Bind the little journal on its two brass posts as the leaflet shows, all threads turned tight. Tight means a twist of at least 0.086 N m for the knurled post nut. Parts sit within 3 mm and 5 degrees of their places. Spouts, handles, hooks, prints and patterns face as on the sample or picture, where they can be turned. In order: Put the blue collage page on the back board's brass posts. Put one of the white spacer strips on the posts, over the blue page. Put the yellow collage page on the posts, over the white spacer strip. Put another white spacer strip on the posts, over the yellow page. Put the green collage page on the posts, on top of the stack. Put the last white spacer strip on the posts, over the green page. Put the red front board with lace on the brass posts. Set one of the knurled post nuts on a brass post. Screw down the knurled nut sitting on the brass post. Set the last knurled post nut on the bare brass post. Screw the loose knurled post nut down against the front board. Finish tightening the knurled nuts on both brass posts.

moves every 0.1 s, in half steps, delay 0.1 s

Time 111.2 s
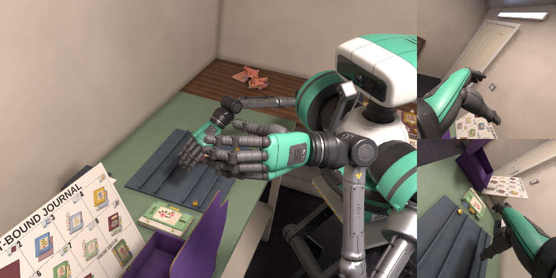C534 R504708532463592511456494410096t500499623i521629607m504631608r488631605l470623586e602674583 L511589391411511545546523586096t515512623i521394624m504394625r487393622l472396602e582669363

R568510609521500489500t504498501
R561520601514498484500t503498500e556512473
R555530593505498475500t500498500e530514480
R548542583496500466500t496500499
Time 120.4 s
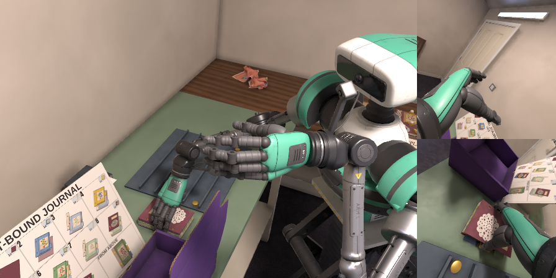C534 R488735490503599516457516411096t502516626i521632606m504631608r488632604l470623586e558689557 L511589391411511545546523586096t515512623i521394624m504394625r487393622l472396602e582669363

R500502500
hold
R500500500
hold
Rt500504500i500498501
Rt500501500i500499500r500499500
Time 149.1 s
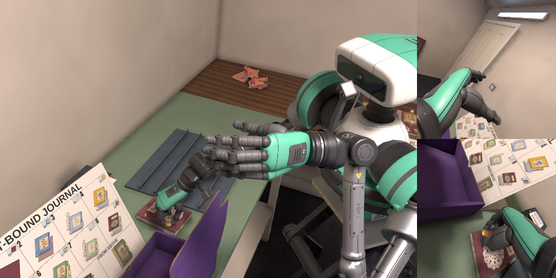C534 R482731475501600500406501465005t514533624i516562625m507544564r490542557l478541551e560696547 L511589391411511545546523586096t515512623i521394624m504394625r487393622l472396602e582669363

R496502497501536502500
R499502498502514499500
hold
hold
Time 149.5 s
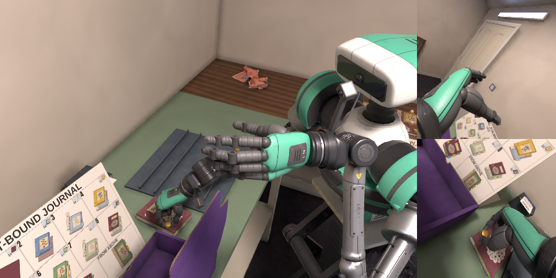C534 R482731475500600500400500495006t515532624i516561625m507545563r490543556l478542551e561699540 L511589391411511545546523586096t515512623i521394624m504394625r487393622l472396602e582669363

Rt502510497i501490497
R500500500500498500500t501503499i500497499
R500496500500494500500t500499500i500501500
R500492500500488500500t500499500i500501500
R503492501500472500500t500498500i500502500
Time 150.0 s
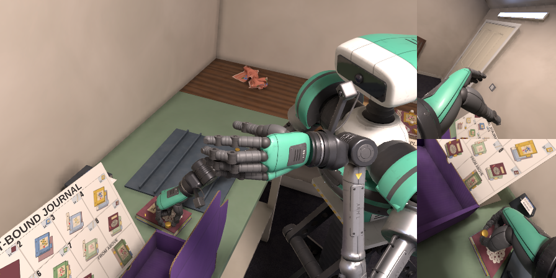C534 R482731475500600500400500492008t514531624i515563626m507545563r490543556l478542551e561699540 L511589391411511545546523586096t515512623i521394624m504394625r487393622l472396602e582669363

R504494503501454502500t500498500i500502500
R504498507500428500500t500497500i500503500
R502498508500406500500
R499496507498394501500
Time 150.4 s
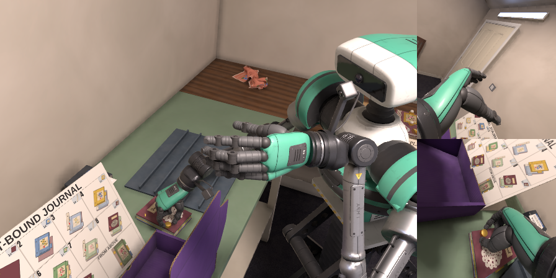C534 R482730475500600501411501453012t514528624i515566626m507545563r490543556l478542551e560696548 L511589391411511545546523586096t515512623i521394624m504394625r487393622l472396602e582669363

R498498505497392499500
R496498505497394499500
R495498503497394499500i500498499
R498498501497392499500
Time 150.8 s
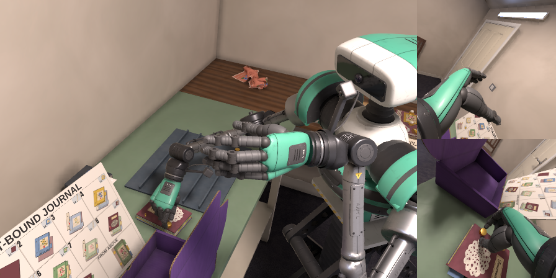C534 R482730476499600501468501405014t514527624i515567626m507545563r490543556l478542551e552686554 L511589391411511544546523586096t515512623i521394624m504394625r487393622l472396602e582669363

R499496498499392498500
R498498496500392500500
R498498496498396501500
R500504496498414501500
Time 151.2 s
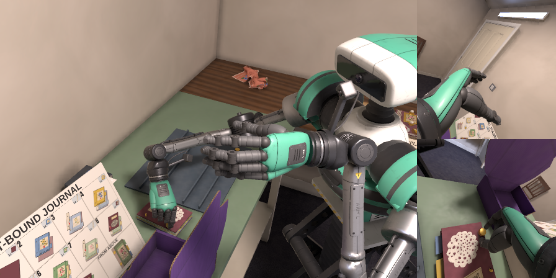C534 R481730476500600500543500410013t514527624i515566625m507545563r490543556l478542551e540681541 L511589391411511544546523586096t515512623i521394624m504394625r487393622l472396602e582669363

R503506496500436500500
R504506498503464501500m500499502r500499502l500499501
Ri500500501m500499505l500498504
Rt501500500m500498505r500498506l500499503
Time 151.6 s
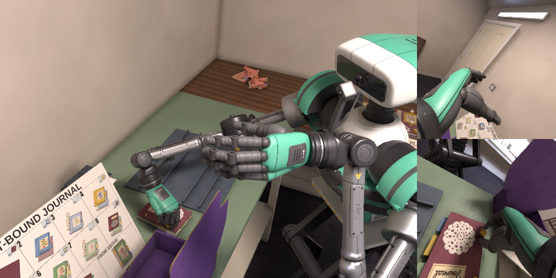C534 R482731476500600500574500433013t514527624i515566625m507544564r490542557l478541551e533675529 L511589391411511544546523586096t515512623i521394624m504394625r487393622l472396602e582669363

Rm500500507r500500504l501499506
Rt501503500i500497500m500500507r500499507l501499506
R504500503t500505500i500493500
R506500503
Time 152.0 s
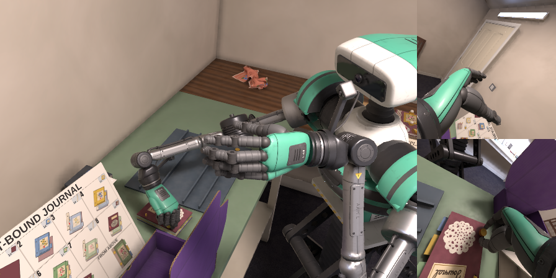C534 R482731476500600500574500433012t515528624i515566626m507543571r490541563l479539557e533675528 L511589391411511545546523586096t515512623i521394624m504394625r487393622l472396602e582669363

R506500503t500504500i500498499
Rt500501500i501495499
R501500502500502500500t501507498i502491497m500500499r500500499l500500499
Rt501511496i502486496m500500497r500500497l500500497
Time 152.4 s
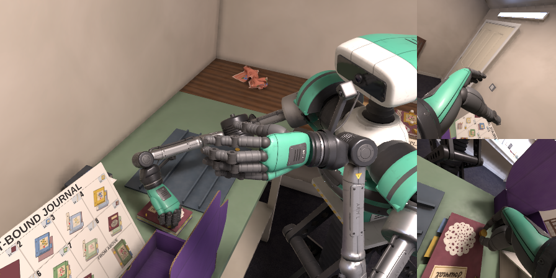C534 R483731476500600500574500433007t515531625i515562626m507543574r490540566l479539560e533676530 L511589391411511545546523586096t515512623i521394624m504394625r487393622l472396602e582669363

R501502502500504500500t501513496i502485495l501500497
R500502500499508498500m500500497r500500497
R499502503499526498500m500500497r500500497l501501497
R497504504500546500500m500500497
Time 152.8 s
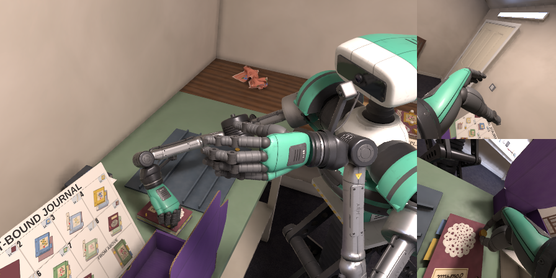C534 R483731476500600500570500429006t515531624i515560626m507544571r491540562l479539557e534676530 L511589391411511545546523586096t515512623i521394624m504394625r487393622l472396602e582669363

R498504505501574502500t502513496m500500497r500500497
R499504507500596500500m500500497r500500497l500500498
R501504506500606500500
R504504503500608500500t503512497m500500497r499501498l500500498
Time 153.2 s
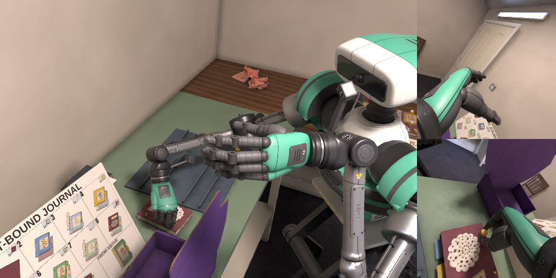C534 R482732477500600500522500402005t514532624i515561626m507544567r491540559l479540553e541682542 L511589391411511545546523586096t515512623i521394624m504394625r487393622l472396602e582669363

R504504500498610501500
R505504497498610501500t503511497m500500497r499501498l500501499
R505504497498608501500
R504504495500608500500
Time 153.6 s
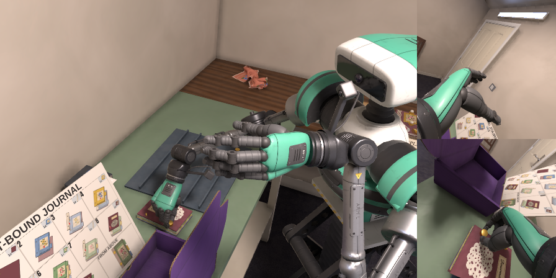C534 R483732477500600501447501415005t514532624i515560625m507544564r490541557l479541552e553687555 L511589391411511545546523586096t515512623i521394624m504394625r487393622l472396602e582669363

R503504494500608500500t504512497m500501499r500502499l500501499e535550459
R500504491500606500500
R496504493501588502500
R495504496501566502500
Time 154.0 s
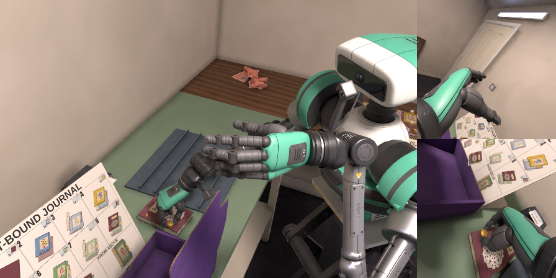C534 R483732476500600500404500473006t514531624i516560625m507545563r490543556l478542551e560695549 L511589391411511545546523586096t515512623i521394624m504394625r487393622l472396602e582669363

R496504497501536502500i502489496
R499504498500514500500
hold
hold
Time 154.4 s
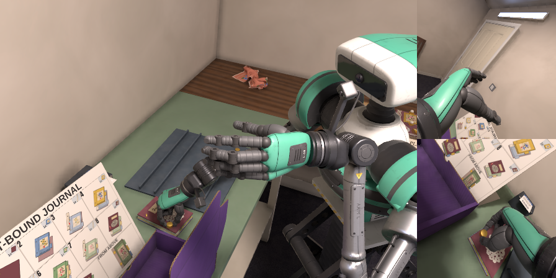C534 R482732476500600500400500495006t514531624i516559625m507545563r490543556l478542551e561699542 L511589391411511545546523586096t515512623i521394624m504394625r487393622l472396602e582669363

R499502498t503510497i501492498
R499500498502498499500t501503499i500497499
R500494500502494499500t500499500i500501500
R502488499500488500500i500501500
R502488499499472503500t500498500i500501500
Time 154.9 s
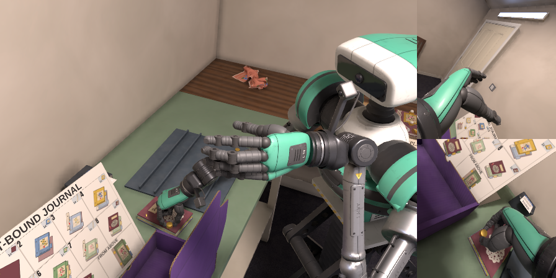C534 R482731475500600500400500493008t515530624i515561625m507545563r490543556l478542551e561699542 L511589391411511545546523586096t515512623i521394624m504394625r487393622l472396602e582669363

R504494500500454500500t500498500i500502500
R505498502500428500500t500496500i500505500m500500502r500499501l500499501
R505500502500406500500t500497500i500505499r500499502
R502498504500394500500i499504499m499498507r500498506l501498505
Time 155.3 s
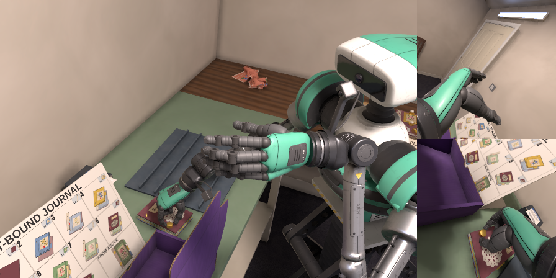C534 R483730475500600501405500470011t514528624i515564626m507545563r490543556l478542551e560695549 L511589391411511545546523586096t515512623i521394624m504394625r487393622l472396602e582669363

R500498504499392498500i500502500m499498508r500499504l501499504
R496496505497392499500m499499507r500498504l501498504
R496498502497392499500i500499500m500499503r500498503l501498503
R496498500497392499500m500500502r500499503l501499503
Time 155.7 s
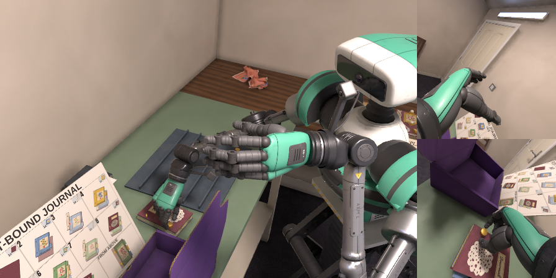C534 R483730476500600501459501409015t514526624i515569625m506543571r490541561l479539556e553686555 L511589391411511545546523586096t515512623i521394624m504394625r487393622l472396602e582669363

R497498499497392499500m500501502
R499498498500392500500i500499500r500500502
R500498496500394500500r500500502l500501501
R502502495500412500500r500501501
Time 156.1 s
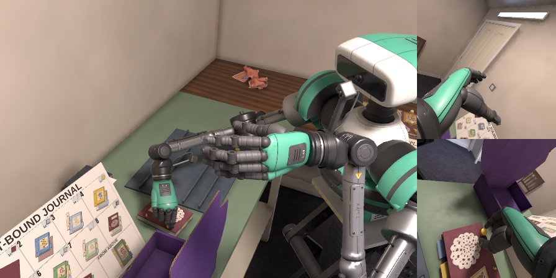C534 R483730476499600500534500406015t514526624i515568625m506543573r490539564l479538558e541681543 L511589391411511544546523586096t515512623i521394624m504394625r487393622l472396602e582669363

R502508495500436500500r500501501
R504508498500466500500m500500501
hold
hold
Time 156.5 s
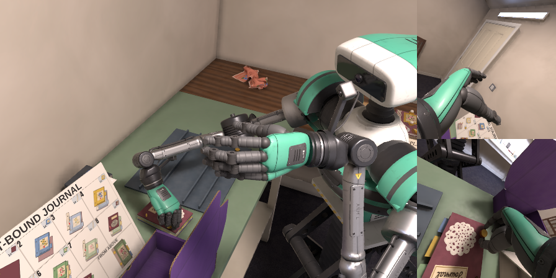C534 R483731475500600499574499432015t514526624i515568625m506543574r490540566l479539559e533676530 L511589391411511544546523586096t515512623i521394624m504394625r487393622l472396602e582669363

hold
Rt501503500i500498500
Rt501505500i500496500
hold
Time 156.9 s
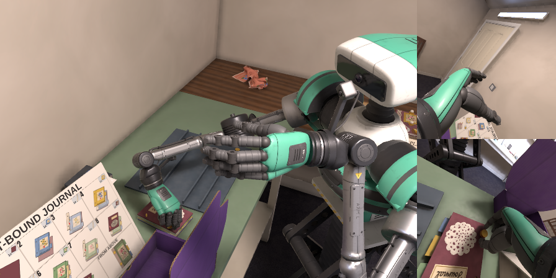C534 R483731476500600499574500433014t515526624i515568625m506543574r490540566l479539559e533676530 L511589391411511545546523586096t515512623i521394624m504394625r487393622l472396602e582669363

Rt500504500i500496500
Rt500504500i500496500
R502498499501502502500t500504500i500496500
R502500499501504502500t500499500
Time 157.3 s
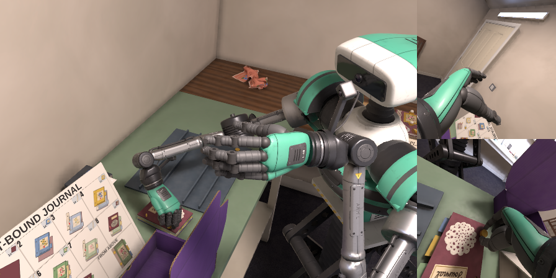C534 R483731476500600499574500433008t515530624i516564625m506543574r490540566l479539559e533676530 L511589391411511545546523586096t515512623i521394624m504394625r487393622l472396602e582669363

R500502500500508500500t500505499i500496499m500500499
R499504503499526498500t501510497i501492497m500500497r500500497l500500498
R497504504500546500500t501514496i502488496
R498504505502574499500m500500497r500500497l501500497
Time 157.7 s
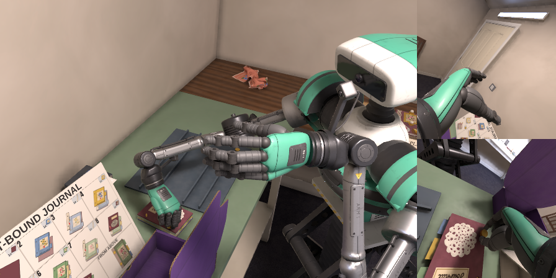C534 R483732476500600499568500426006t515531625i515562625m506543573r490540565l479539559e535677532 L511589391411511545546523586096t515512623i521394624m504394625r487393622l472396602e582669363

R499502507502594499500i502487496m500500497r500500497
R501502506500606500500m500500497r500500497l501501498
R502502504500608500500t503511497m500500497r500500497l500500498
R503502501500608500500m500500497r500500497l500500498
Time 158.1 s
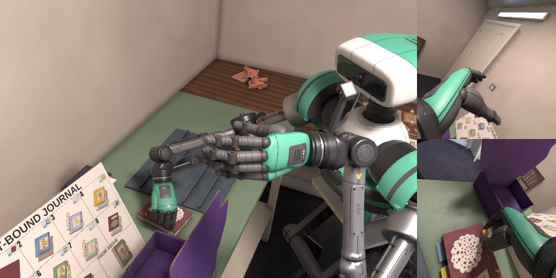C534 R483732476500600501513501401004t513533624i516562625m506543570r490540561l479539556e545683547 L511589391411511545546523586096t515512623i521394624m504394625r487393622l472396602e582669363

R502504499500608500500
R504502498500608500500t504512496m500500497r500501497l500501498
R504504498500608500500
R500504496501608502500m500500497l500501498
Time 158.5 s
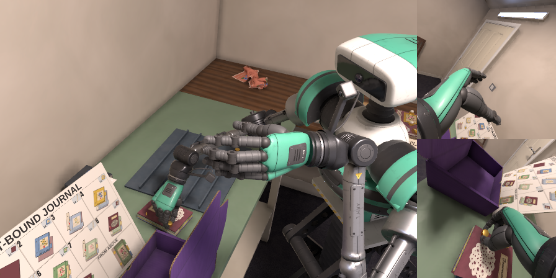C534 R483732476501600501440501420004t514533624i516561625m506544566r490540559l479540553e555687556 L511589391411511545546523586096t515512623i521394624m504394625r487393622l472396602e582669363

R497504495501606502500
R495502496500588500500t504512497m500501498r499501499l500501499
R496502497500566500500
R496504497503536501500
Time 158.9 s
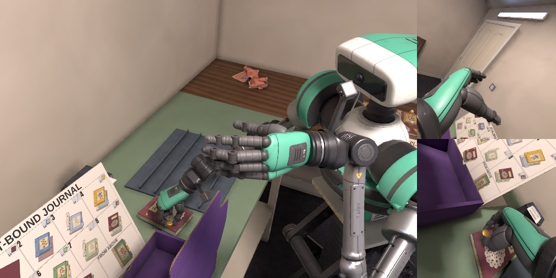C534 R483732476501600499402501479005t514533624i516561625m506544563r490541557l479541551e559696547 L511589391411511545546523586096t515512623i521394624m504394625r487393622l472396602e582669363

R499504498503514501500i501489496r500502499
hold
hold
R500502500502498499500t503510498i501492498
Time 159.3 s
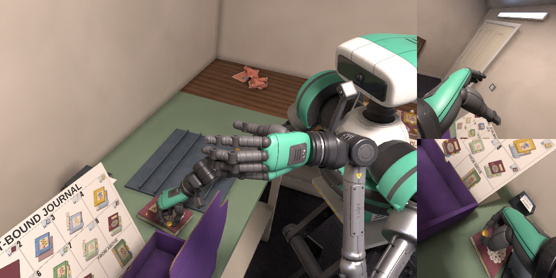C534 R482732475500600499400500495005t514532624i516561625m506545563r490543556l478542551e560697543 L511589391411511545546523586096t515512623i521394624m504394625r487393622l472396602e582669363

R500500500t501503499i500497499
R500494500502494499500t500499500i500501500r500499500
R500488500500488500500t500498500
R501488502500472500500t500498500i500501500
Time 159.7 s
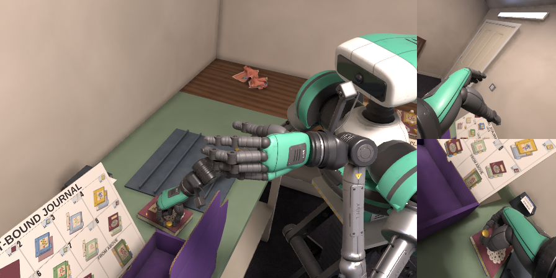C534 R482731475501600500400501492008t515531624i515563625m506545563r490543556l478542551e559697543 L511589391411511545546523586096t515512623i521394624m504394625r487393622l472396602e582669363

R504494503500454500500t500498500i500502500
R505498504500428500500t500496500i500504500
R504500507500406500500t500497500
R499498507500394500500
